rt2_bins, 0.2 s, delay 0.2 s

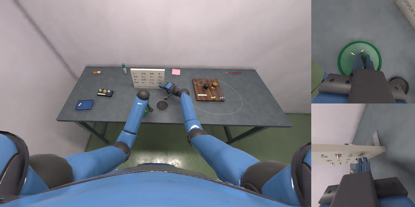R 731 -23 73, 64 68 -36, 0 -47 -88, 4. L 564 132 29, 28 22 -93, 61 -79 0, 14. Camera 101 2 759, 55 2 -83, 3 -100 0

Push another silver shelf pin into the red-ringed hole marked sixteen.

0 132 128 128 128 128 128 255 128 128 128 128 128 128 218
